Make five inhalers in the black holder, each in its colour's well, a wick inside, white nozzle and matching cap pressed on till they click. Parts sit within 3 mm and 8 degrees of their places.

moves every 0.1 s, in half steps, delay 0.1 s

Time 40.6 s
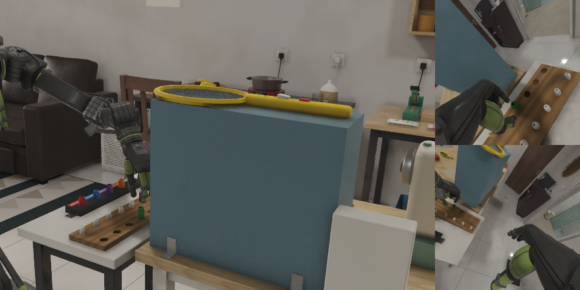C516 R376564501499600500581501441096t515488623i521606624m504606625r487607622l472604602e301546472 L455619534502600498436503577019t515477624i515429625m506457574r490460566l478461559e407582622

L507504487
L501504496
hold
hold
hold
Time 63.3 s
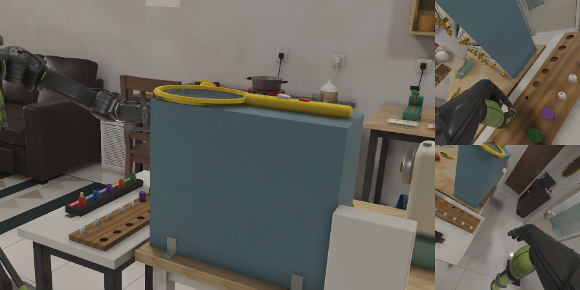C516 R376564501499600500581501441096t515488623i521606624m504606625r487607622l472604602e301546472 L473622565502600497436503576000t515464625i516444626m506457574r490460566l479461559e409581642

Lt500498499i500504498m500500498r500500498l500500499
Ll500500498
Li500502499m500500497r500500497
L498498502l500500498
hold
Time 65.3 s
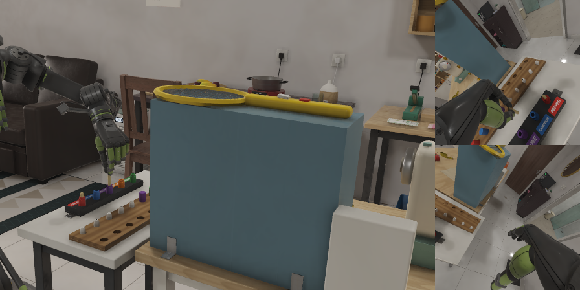C516 R376564501499600500581501441096t515488623i521606624m504606625r487607622l472604602e301546472 L426610559503600497436504577000t515464624i517445625m507455567r490458560l479459554e405583652

L472508496
L486506499
L494502501
hold
hold
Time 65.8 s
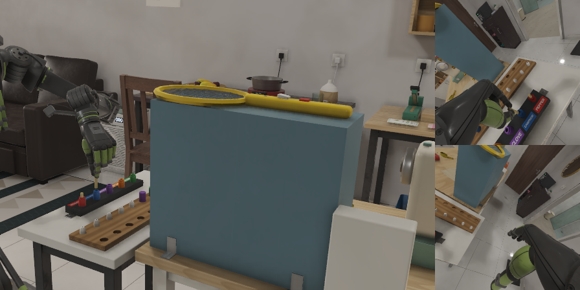C516 R376564501499600500581501441096t515488623i521606624m504606625r487607622l472604602e301546472 L421611558502600497436504577000t515464624i517445625m507455567r490458560l479459554e405585652

hold
L498498500
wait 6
L500500500
L500504498t502494499i500505499r500500499
L498508498
L498508500
L498504500
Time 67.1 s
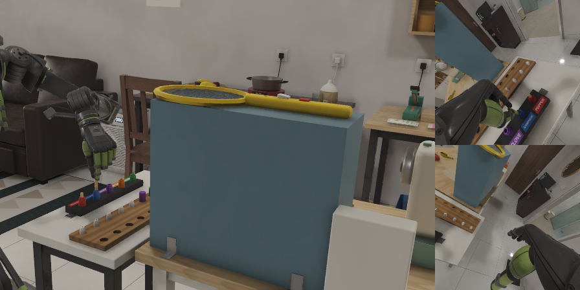C516 R376564501499600500581501441096t515488623i521606624m504606625r487607622l472604602e301546472 L421613558502600497436503577000t516463624i516445626m507456567r490458559l479459554e405585651

hold
hold
hold
L498502502
L498506502
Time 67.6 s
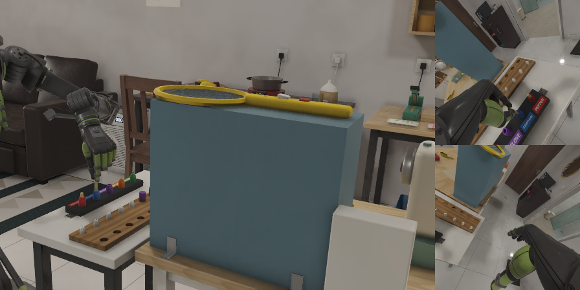C516 R376564501499600500581501441096t515488623i521606624m504606625r487607622l472604602e301546472 L421614558502600497436504577000t516463624i516445626m507456567r490458559l479459554e404586652

L500510502t500495498
L500512500
L498518500
L498522500
L498520500
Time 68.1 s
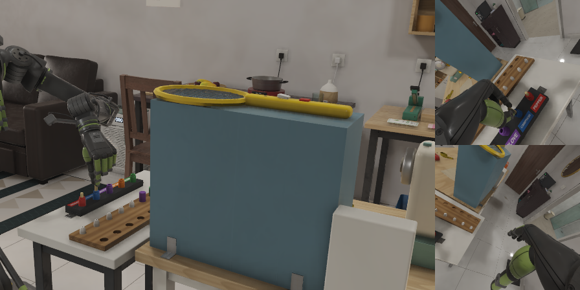C516 R376564501499600500581501441096t515488623i521606624m504606625r487607622l472604602e301546472 L421619558502600497436503577000t516463624i516445626m507456567r490458559l479459554e403587652

L498514500
L498508502t499495499i501507498
hold
hold
hold
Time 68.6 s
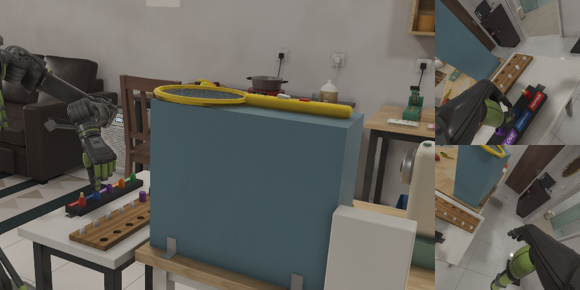C516 R376564501499600500581501441096t515488623i521606624m504606625r487607622l472604602e301546472 L421621558502600497436504577000t515464624i516445626m507456567r490458559l479459554e402588653

Lt501496499i501504499
Lt500499500i500501500
Lt500501500i500499500
Lt500503500i499497500
Lt500505500i499495500
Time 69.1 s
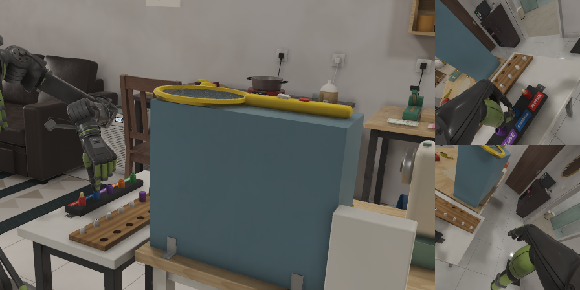C516 R376564501499600500581501441096t515488623i521606624m504606625r487607622l472604602e301546472 L421621558502600497436504577001t515466625i516444626m507456567r490458559l479459554e402588653

Lt500505500i499493499m500501503r500500502l500501502
Lt500501500i499495499m500502504l500502503
Li500498500m500501504
L498496500t500503500i499495500m500501503r500500502l501501503
L498486500t500505500m500500502
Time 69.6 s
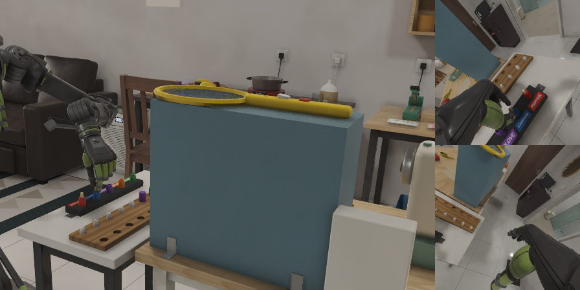C516 R376564501499600500581501441096t515488623i521606624m504606625r487607622l472604602e301546472 L421621558502600497436504577007t515469625i515438626m507457571r490458561l478461557e403588653

L502474502i500496500m500500502r500500502
L523470509m500499502r500500502l500500502e511478504
L546474513e512472511
L569480520r500500502
L583486525r500501501
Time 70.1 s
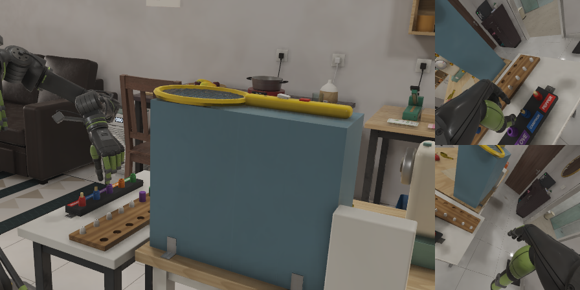C516 R376564501499600500581501441096t515488623i521606624m504606625r487607622l472604602e301546472 L430615561502600497436503577014t515473625i515434626m507456574r490459564l479461560e405583654

L587490526r500501501
L589492526r500501501
L589494526500500500500
L587498526
L585498523
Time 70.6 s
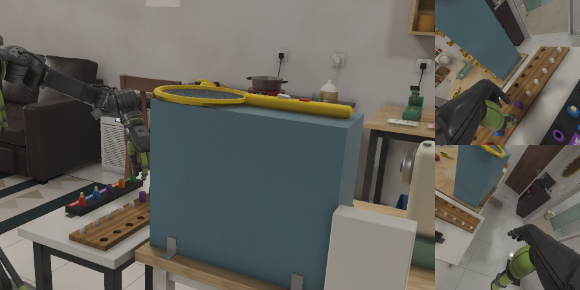C516 R376564501499600500581501441096t515488623i521606624m504606625r487607622l472604602e301546472 L455614568502600497436503577014t515474625i515434626m507456574r490460566l479461560e407579655

L585500523
L579504522
L569506520
L552508516
L536508511
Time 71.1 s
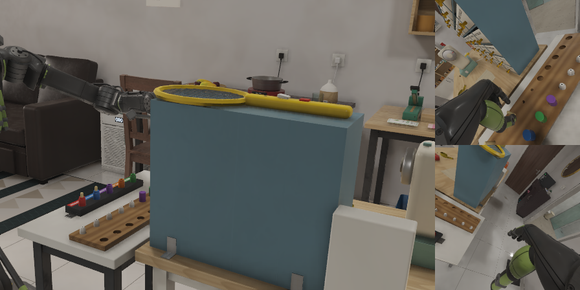C516 R376564501499600500581501441096t515488623i521606624m504606625r487607622l472604602e301546472 L476616574502600497436503576014t515474625i515434626m507456574r490460566l479461560e409576649

L519508506
L508506502
hold
L498498500500500500500
hold
hold
